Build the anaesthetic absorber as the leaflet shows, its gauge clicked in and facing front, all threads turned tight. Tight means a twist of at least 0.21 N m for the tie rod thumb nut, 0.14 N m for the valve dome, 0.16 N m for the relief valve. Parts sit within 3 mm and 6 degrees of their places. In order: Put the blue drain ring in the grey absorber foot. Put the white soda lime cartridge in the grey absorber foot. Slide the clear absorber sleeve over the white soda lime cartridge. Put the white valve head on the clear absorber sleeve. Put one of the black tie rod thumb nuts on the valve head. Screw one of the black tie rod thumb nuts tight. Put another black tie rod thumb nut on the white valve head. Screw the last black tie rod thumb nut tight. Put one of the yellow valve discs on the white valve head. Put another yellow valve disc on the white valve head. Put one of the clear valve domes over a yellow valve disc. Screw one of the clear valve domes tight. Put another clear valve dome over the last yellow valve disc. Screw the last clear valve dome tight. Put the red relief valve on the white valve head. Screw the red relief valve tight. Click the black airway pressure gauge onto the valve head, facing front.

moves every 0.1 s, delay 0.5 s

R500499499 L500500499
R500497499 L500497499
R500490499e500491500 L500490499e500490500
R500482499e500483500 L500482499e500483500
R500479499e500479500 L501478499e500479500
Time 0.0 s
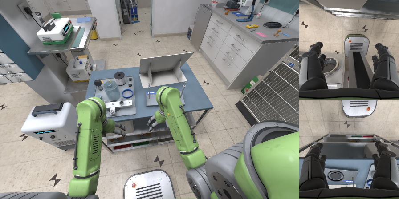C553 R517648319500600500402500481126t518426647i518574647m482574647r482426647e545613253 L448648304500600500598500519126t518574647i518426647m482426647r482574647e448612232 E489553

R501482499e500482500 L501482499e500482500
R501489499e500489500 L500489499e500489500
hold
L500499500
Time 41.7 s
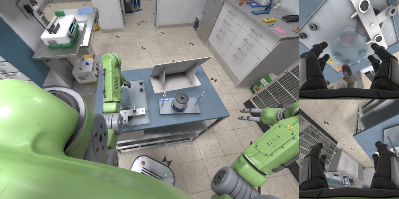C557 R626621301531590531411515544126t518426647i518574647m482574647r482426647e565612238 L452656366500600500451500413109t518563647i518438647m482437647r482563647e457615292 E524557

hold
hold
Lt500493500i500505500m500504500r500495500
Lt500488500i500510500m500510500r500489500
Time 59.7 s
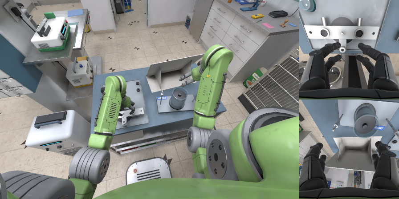C557 R562620362507590543403515483126t518426647i518574647m482574647r482426647e548612276 L461658330500600500598500520042t518529646i518471646m482471646r482528646e451606254 E488557

L489515486
L487521483500499500500
L488522485
L491520489
L495515494
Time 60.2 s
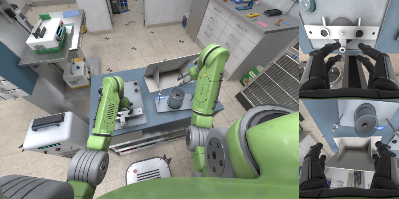C557 R560620363506590543403515482126t518426647i518574647m482574647r482426647e548612276 L459658329500600500598500521042t518529646i518471646m482471646r482528646e451606254 E488557

L498509497
hold
hold
hold
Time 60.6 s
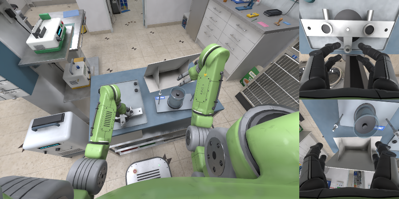C557 R560620363506590543403515482126t518426647i518574647m482574647r482426647e548612276 L454667323500600500598500522042t518529646i518471646m482471646r482528646e449610248 E488557

hold
hold
hold
hold
hold
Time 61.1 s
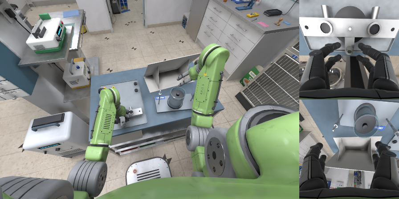C557 R560620363506590543403515482126t518426647i518574647m482574647r482426647e548612276 L454670322500600500598500522042t518529646i518471646m482471646r482528646e449612246 E488557

L500510500
L500520500
L500523500501499500500
L500519500
L500515499
L500510499
L500507499
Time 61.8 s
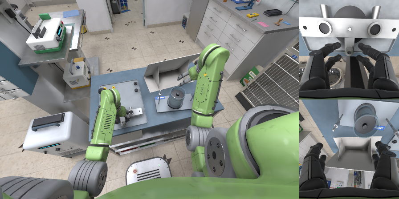C557 R560620363506590543403515482126t518426647i518574647m482574647r482426647e548612276 L454673323500600500598500522042t518529646i518471646m482471646r482528646e449613246 E488557

L500505499
hold
hold
Le499513502
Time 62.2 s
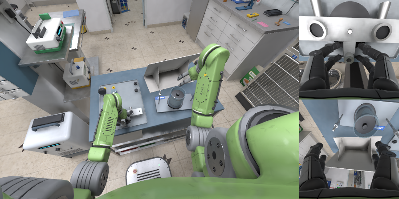C557 R560620363506590543403515482126t518426647i518574647m482574647r482426647e548612276 L454680323500600500597500523042t518529646i518471646m482471646r482528646e449616246 E488557

Lt500495500i500505500m500505500r500495500e500513502
Lt500489500i500511500m500511500r500489500e500510502
Re500499500 Lt500488500i500512500m500512500r500488500e500507501
Li500508500m500508500r500492500
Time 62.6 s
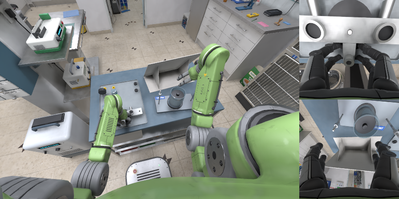C557 R560620363506590543403515482126t518426647i518574647m482574647r482426647e548612276 L454682323500600500597500523042t518529646i518471646m482471646r482528646e449617246 E488557

Lt500483493i500524489m500525489r500476489
Lt500467481i500546470m500547469r500455470
Lt500457468i500557450m500557450r500444451
Lt500457470i500556453m500556452r500445453
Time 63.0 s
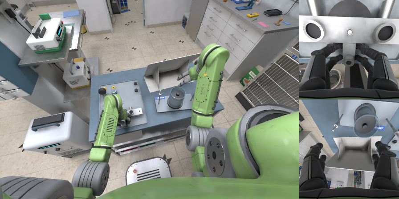C557 R560620363506590543403515482126t518426647i518574647m482574647r482426647e548612276 L454682323500600500597500523030t518523647i518477647m482477647r482523647e449619246 E488557

Lt500458471
Lr500446455
hold
hold
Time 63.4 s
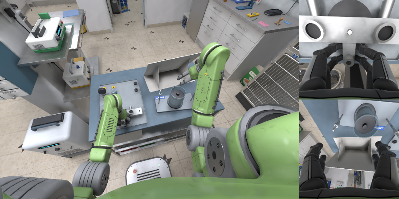C557 R560619363506590543403515482126t518426647i518574647m482574647r482426647e548610276 L454681323500600500597500523025t518520646i518479646m482479646r482520646e449620245 E488557

hold
hold
L500498500
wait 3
L501486503
L502472508500499500500
L504459515501496500500
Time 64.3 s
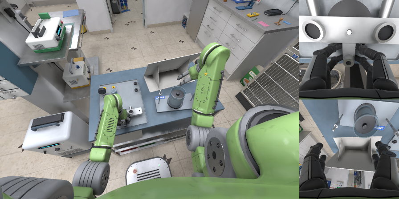C557 R560619363506590543403515482126t518426647i518574647m482574647r482426647e548611276 L454681323500600500597500523025t518519646i518479646m482479646r482520645e449620246 E488557

L506450519501493500500
L508445524501491500500
L508444526501489500500
L508445526501488500500
L508445526501488500500
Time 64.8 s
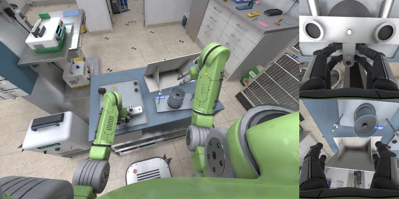C557 R560619363506590543403515482126t518426647i518574647m482574647r482426647e548611276 L454676325500600500597500523025t518519646i518479646m482479646r482520645e449618248 E488557

L509445527501488500500
L508446527501488501500
L508447525501489501500
L507450524502491501500
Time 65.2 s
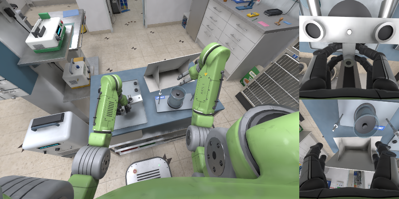C557 R560619363506590543403515482126t518426647i518574647m482574647r482426647e548611276 L457656334500600500594500535025t518519646i518479646m482479646r482520645e450609259 E488557

L507456521502493500500
L505463516502495500500
L504471512
L502479508
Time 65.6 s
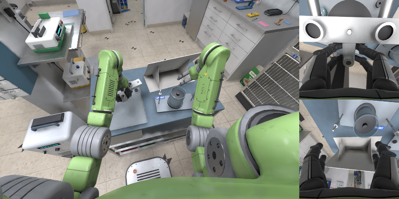C557 R560619363506590543403515482126t518426647i518574647m482574647r482426647e548611276 L461634345500600499586500551025t518519646i518479646m482479646r482520645e453594272 E488557

L501488503
hold
hold
hold
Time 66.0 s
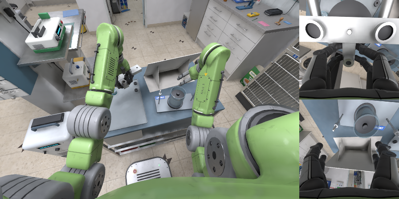C557 R560619363506590543403515482126t518426647i518574647m482574647r482426647e548611275 L464616355500600500580500561025t518519646i518479646m482479646r482520645e454580282 E488557

L499497499
B500500499
B500500492
B500500480
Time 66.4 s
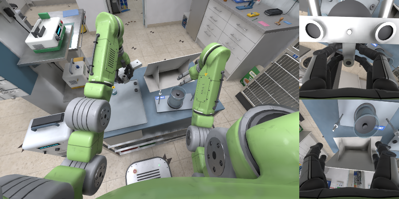C557 R560619363506590543403515482126t518426647i518574647m482574647r482426647e548611275 L465611357500600500579500561025t518519646i518479646m482479646r482520645e455576285 E488557

B500500465
B500500451
B500499440
B501499432
B501499426
